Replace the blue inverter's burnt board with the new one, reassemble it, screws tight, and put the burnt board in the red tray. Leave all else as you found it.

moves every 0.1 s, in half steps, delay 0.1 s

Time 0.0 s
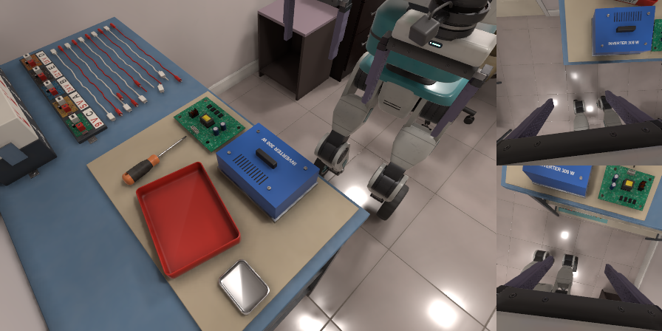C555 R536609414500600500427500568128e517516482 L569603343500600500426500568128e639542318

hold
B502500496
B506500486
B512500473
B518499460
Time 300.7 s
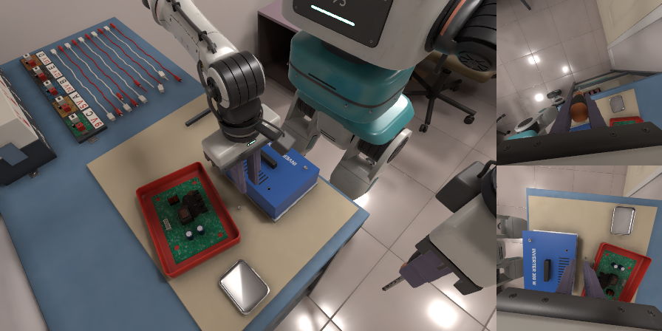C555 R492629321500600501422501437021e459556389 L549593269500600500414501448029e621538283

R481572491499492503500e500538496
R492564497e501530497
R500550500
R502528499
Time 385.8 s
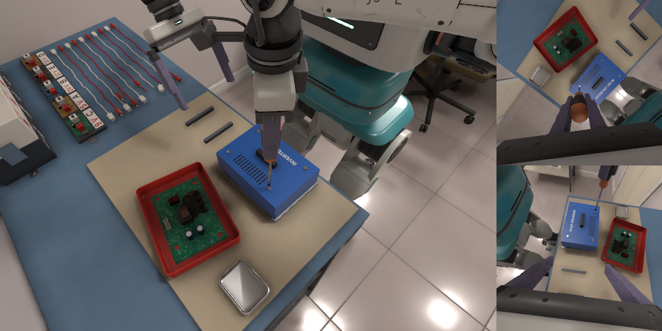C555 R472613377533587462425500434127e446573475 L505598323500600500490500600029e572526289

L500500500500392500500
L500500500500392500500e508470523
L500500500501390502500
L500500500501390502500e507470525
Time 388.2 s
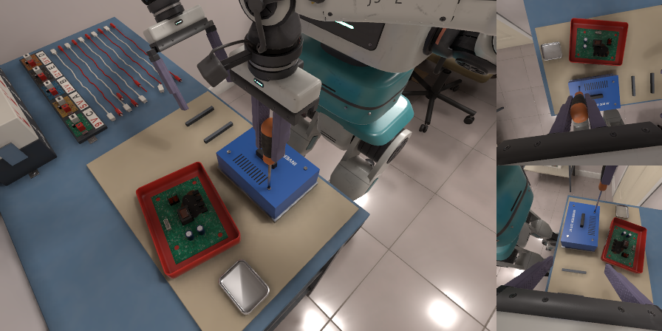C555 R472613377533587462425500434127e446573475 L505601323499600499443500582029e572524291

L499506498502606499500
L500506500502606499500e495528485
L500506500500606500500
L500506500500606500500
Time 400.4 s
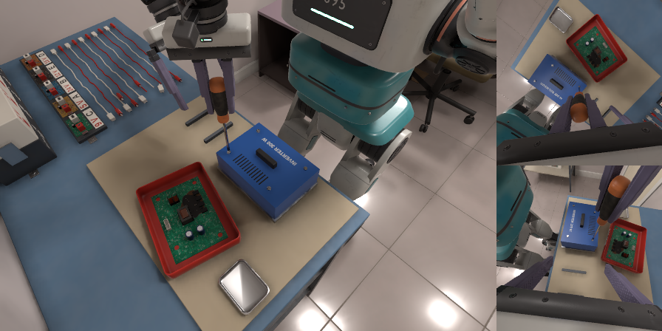C555 R472613377533587462425500434127e446573475 L483599349500600500400500502029e549514319

hold
hold
hold
L501508502500490500500e497508493
L501516502e493516483
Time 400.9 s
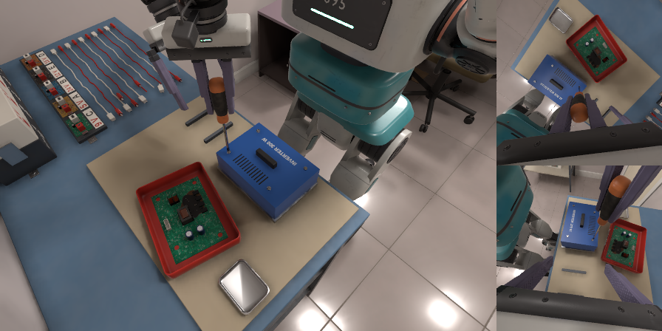C555 R472613377533587462425500434127e446573475 L482599348500600499400500502029e549514319

L500512500500534500500
L499506498500584500500
L499506498500606500500e494530470
L499506498500610500500
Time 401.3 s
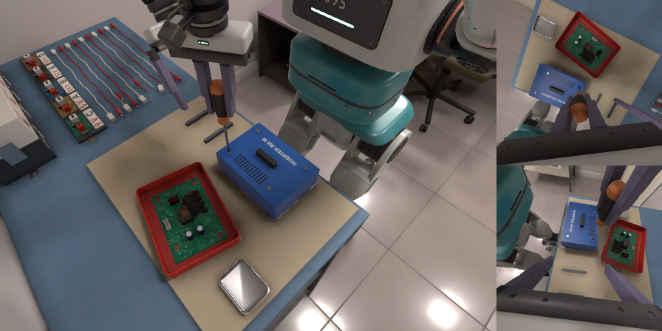C555 R472613377533587462425500434127e446573475 L483600349500600499407500538029e547519314

L499506498500610500500e493530475
L499506498500610500500
L499506498500610500500e493528479
L499506498500610500500
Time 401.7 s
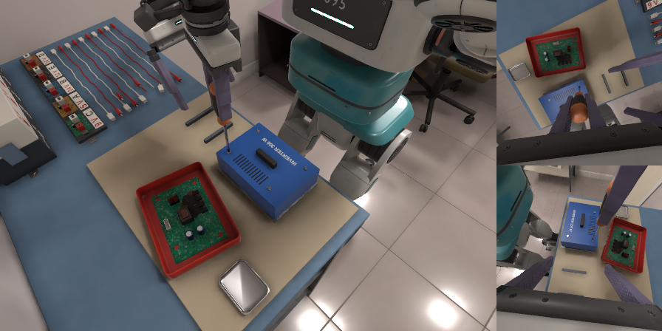C555 R472613377533587462425500434127e446573475 L483600349499600500466500594029e546525309

L500506500498610501500
L500506500498610501500e494528485
L499506498500610500500
L499506498500610500500e494526487
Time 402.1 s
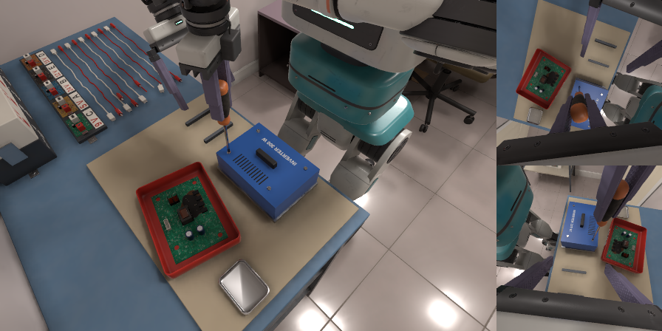C555 R472613377533587462425500434127e446573475 L483600349499600500537501593029e544531305

L499506498500612500500
L500506500500612500500e493526490
L499506498500610500500e497514493
L499506498500610500500
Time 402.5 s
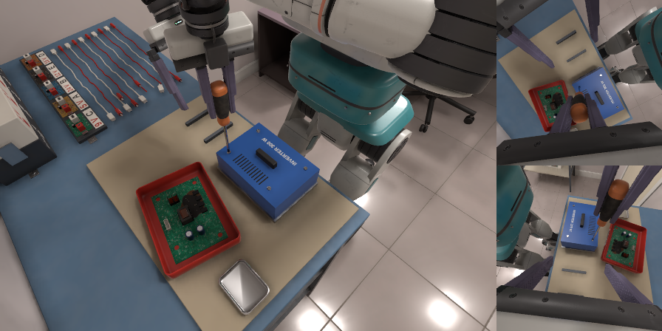C555 R472613377533587462425500434127e446573475 L483600349500600501597500524029e543536303

L500506500500610500500e496516495
L500506500500610500500
L500506500500610500500
L499506498500612500500e495522493
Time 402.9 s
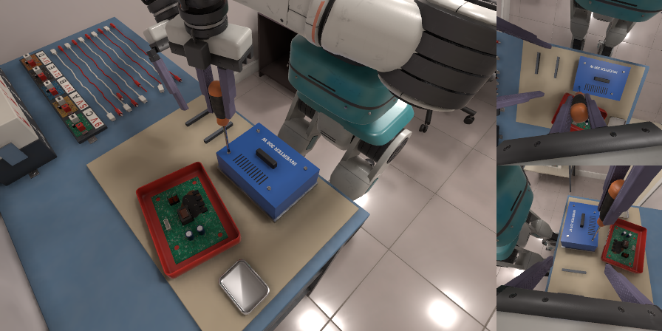C555 R472613377533587462425500434127e446573475 L483600349500600501583500444029e541540302

L501506497500612500500
L499504498500602500500
L500492500500558500500
L500482500500504500500e503488503
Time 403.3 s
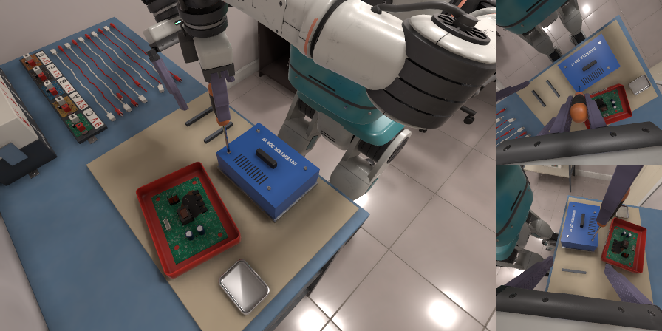C555 R472613377533587462425500434127e446573475 L483600349501600501522500402029e540544301

L500482500500450500500e508478503
L500492500500410500500e508478503
L500500500500396500500e508480503
L500500500500392500500
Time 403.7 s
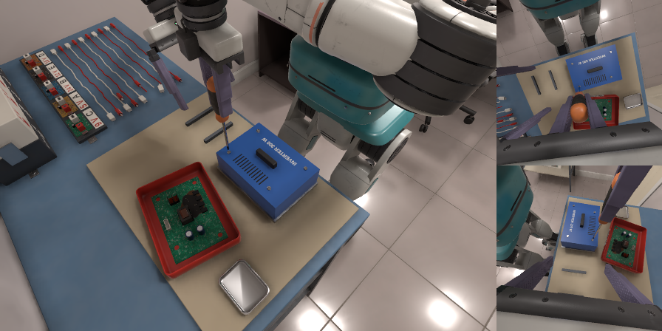C555 R472613377533587462425500434127e446573475 L483598349500600501554500416029e541541302

L500500500500392500500e508480503
L500500500500392500500
L500502500500392500500e509476505
L500500500500392500500
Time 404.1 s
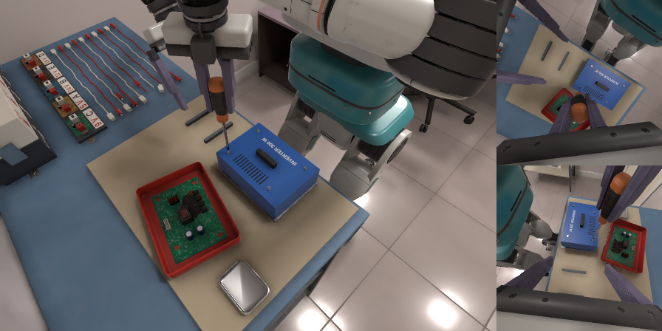C555 R472613377533587462425500434127e446573475 L482598349499600501600501494029e542537303

L500500500500390500500
L500500500500390500500
L500500500500392500500
L500500500502392499500e507478510
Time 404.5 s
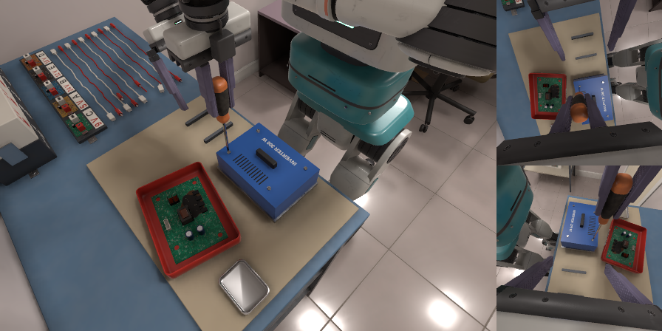C555 R472613377533587462425500434127e446573475 L482598349499600500571501570029e544532304

L500500500502392499500
L500500500500392500500e509474516
L500500500500392500500
L500500500500390500500e508472518
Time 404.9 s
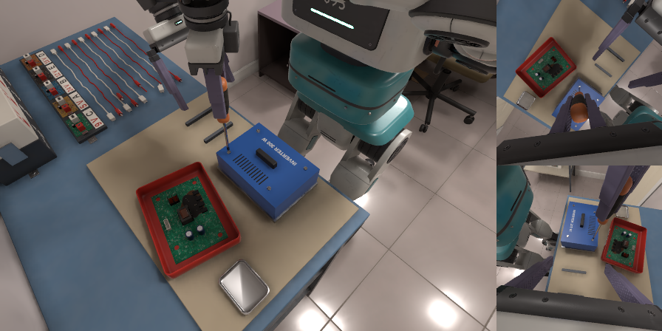C555 R472613377533587462425500434127e446573475 L483598348499600499496501600029e545527307

L500500500500390500500
L500500500500392500500e510470522
L500502500500392500500
L500500500500392500500
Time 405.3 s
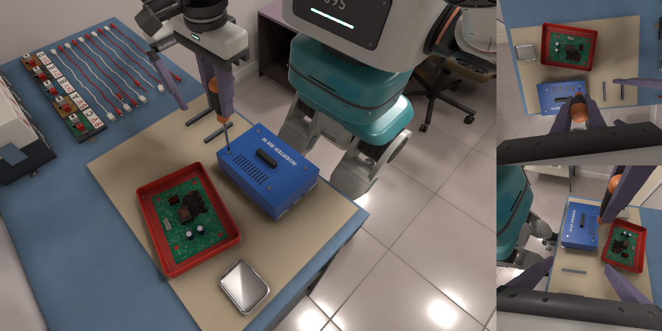C555 R472613377533587462425500434127e446573475 L483598349500600499423501564029e547521312

L500500500501392502500e510470528
L502500499501398502500
L502500499500438500500
L500500500500480500500
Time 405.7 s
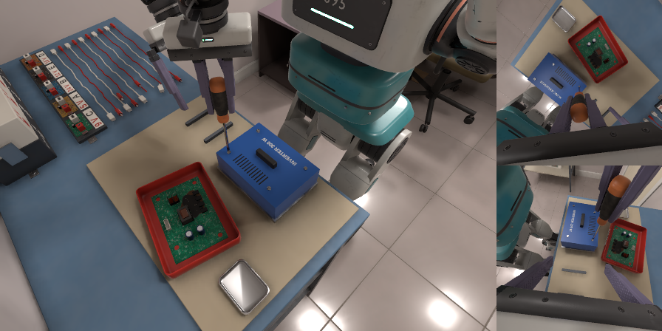C555 R472613377533587462425500434127e446573475 L483599349500600499400500492029e549515317

hold
hold
L500508500500490500500
L500516500
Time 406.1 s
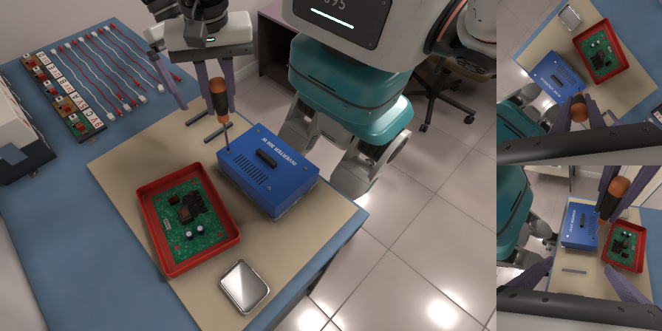C555 R472613377533587462425500434127e446573475 L483599349500600499401500487029e549515318

L500512500500534500500
L500506500500584500500e493520479
L499506498500606500500
L499506498499610498500
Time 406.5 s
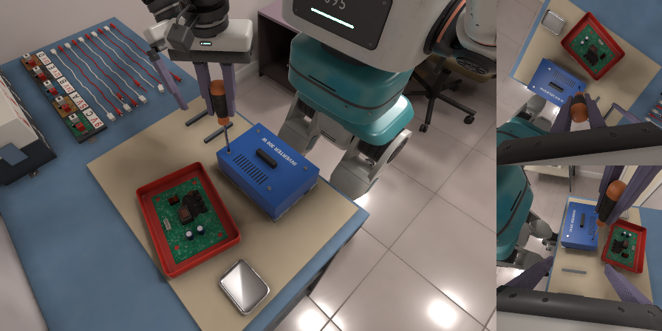C555 R472613377533587462425500434127e446573475 L483600349500600499401500514029e548517316

L499506498499610498500e491530474
L499506498500610500500
L499506498500610500500e492530477
L499506498500612500500
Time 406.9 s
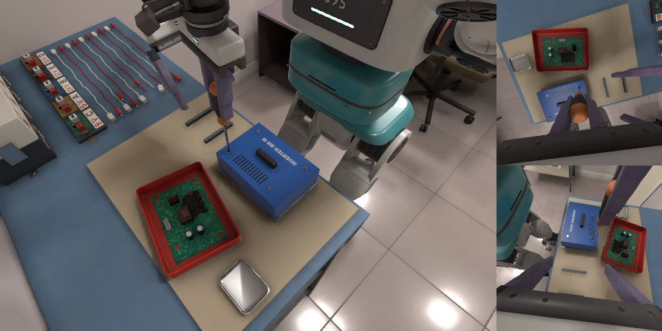C555 R472613377533587462425500434127e446573475 L483600349499600499453500588029e546523310

L499506498500612500500e494530481
L499506498500610500500
L500506500498610501500
L499506498498610501500e492526486
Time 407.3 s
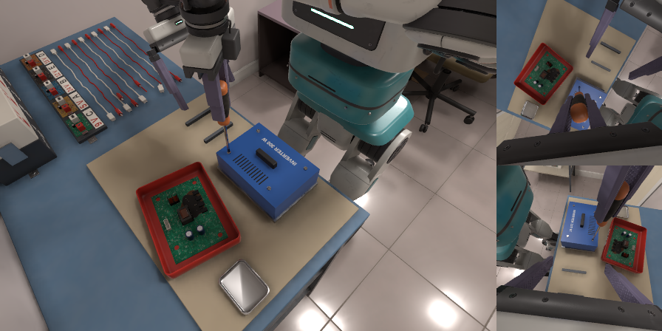C555 R472613377533587462425500434127e446573475 L482600349499600500524500597029e545530306

L499506498500610500500
L499506498500610500500e493528488
L499506498500612500500
L499506498500612500500e494524492
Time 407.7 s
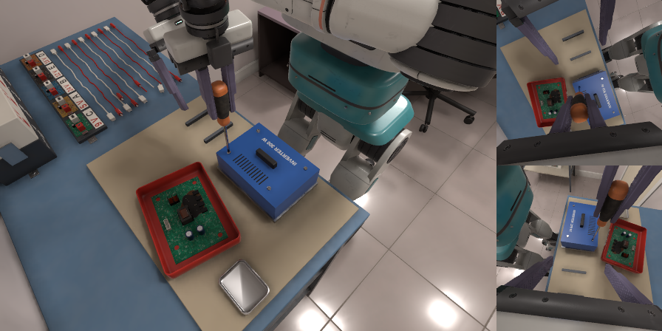C555 R472613377533587462425500434127e446573475 L483600349500600501593500538029e543535303

L499506498500610500500
L499506498500610500500e495522493
L499506498500610500500
L500506500500610500500
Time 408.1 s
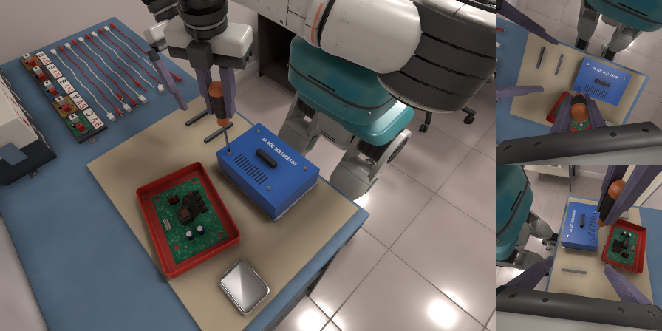C555 R472613377533587462425500434127e446573475 L483600349500600501590500456029e541540302

L500506500500612500500e496520495
L499504498501602502500
L499492498500558500500
L499480498500506500500
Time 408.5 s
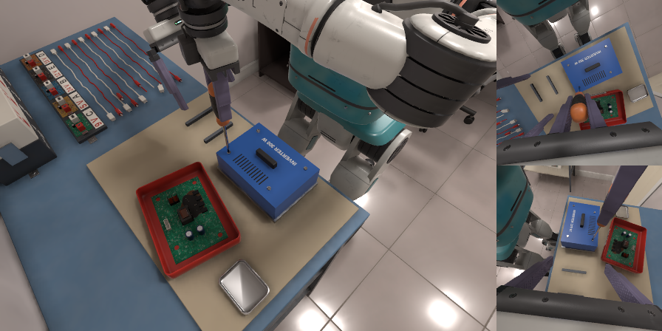C555 R472613377533587462425500434127e446573475 L483600349501600501536500407029e540544302

L500482500500452500500
L500494500500410500500e509478500
L500500500500394500500
L500500500498392501500
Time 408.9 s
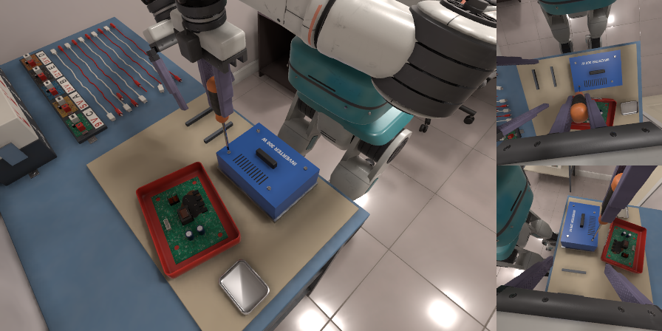C555 R472613377533587462425500434127e446573475 L482598349501600501565500424029e541542302

L501500502500392500500e509478505
L500500500500392500500
L500500500500392500500e509476507
L500500500500392500500
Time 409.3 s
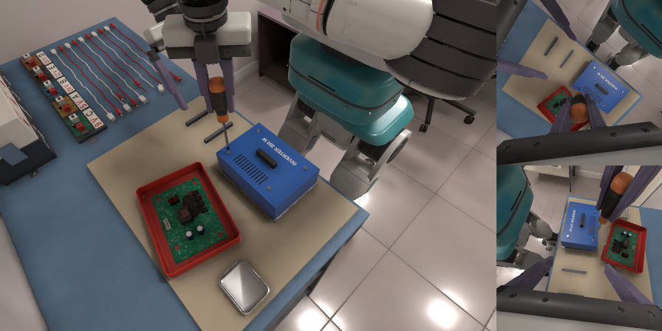C555 R472613377533587462425500434127e446573475 L482598349500600500600500508029e542537303

L500500500500390500500e508476508
L500502500500390500500
L500500500500392500500e509474511
L500500500500392500500
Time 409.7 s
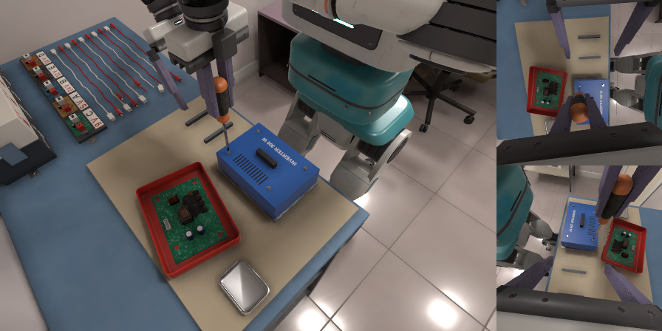C555 R472613377533587462425500434127e446573475 L483598349499600500561500579029e544532305

L500500500500392500500e509472516
L500500500501392502500
L500500500501392502500e510470518
L500500500500390500500
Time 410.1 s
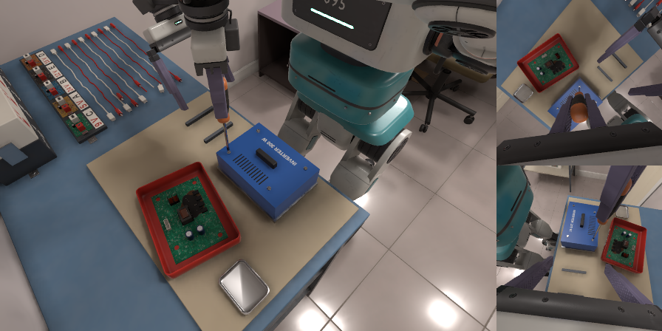C555 R472613377533587462425500434127e446573475 L482598349499600499482501598029e546526308

L500500500502390499500
L500500500500392500500e508472523
L500500500500392500500
L500500500500392500500e508472529
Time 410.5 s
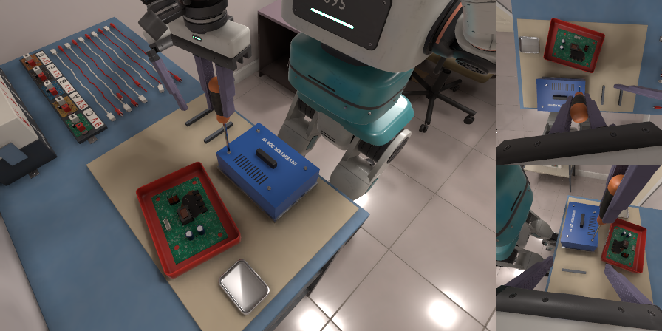C555 R472613377533587462425500434127e446573475 L483599349500600499421501561029e547520313

L502502499500392500500
L500500500501400502500e505486515
L500500500501438502500
L502500499500478500500
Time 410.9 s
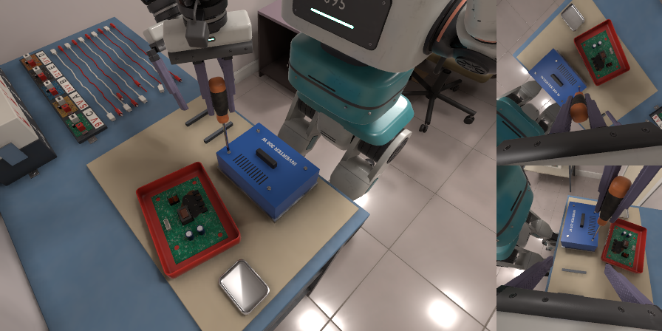C555 R472613377533587462425500434127e446573475 L482599349500600499402500479029e549515318

hold
hold
L498508501500492500500
L498516501500490500500
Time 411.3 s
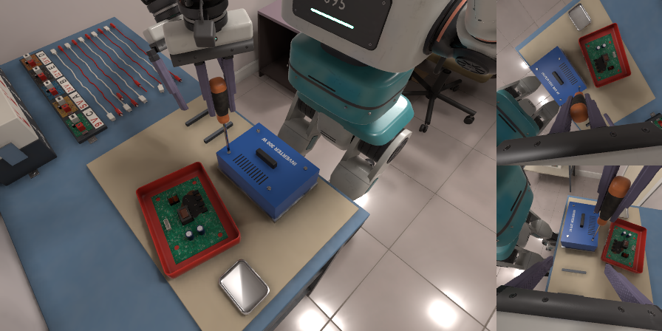C555 R472613377533587462425500434127e446573475 L483599349500600499404500474029e549514318

L500514500500534500500
L500506500500584500500
L499506498500606500500
L499506498500610500500e492530471
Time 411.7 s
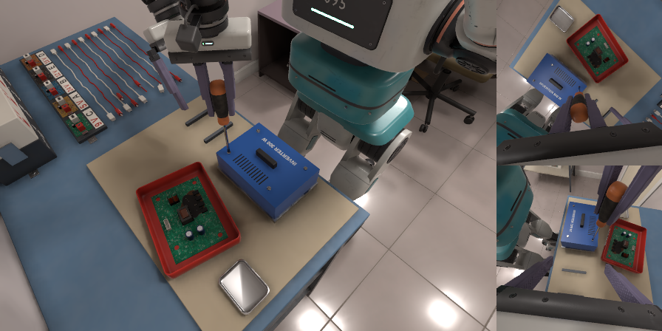C555 R472613377533587462425500434127e446573475 L483600349500600499401500511029e548517316

L499506498500610500500
L499506498500610500500e492530477
L499506498500610500500
L499506498500610500500e493530479
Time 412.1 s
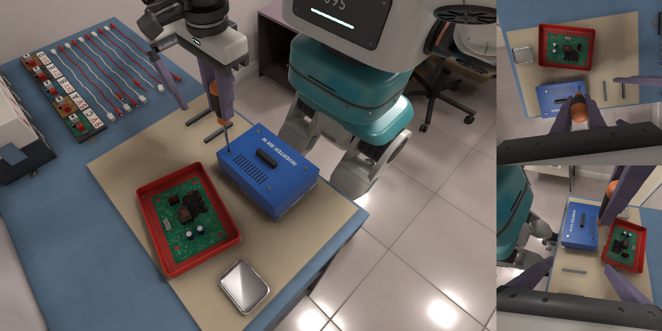C555 R472613377533587462425500434127e446573475 L483600349500600499433500574029e546524310

L499506498500610500500
L499506498500610500500e492528482
L499506498500612500500
L499506498500612500500e494528485
